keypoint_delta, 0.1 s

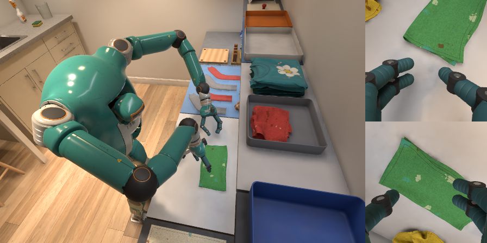R 38 789 508, 24 97 -6, -44 17 88, 68, tips 0 -44 145, 12 42 146, -12 42 146. L 103 824 723, 19 73 -66, -96 0 -27, 31, tips 0 25 146, 12 -23 146, -12 -23 147. Base. Camera 877, -5 71 70, 100 7 0

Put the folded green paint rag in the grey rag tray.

R514500506482505493496499510t500500500i500500500m500501500 L500500500504500501496500499t500500500i500500500m500499500
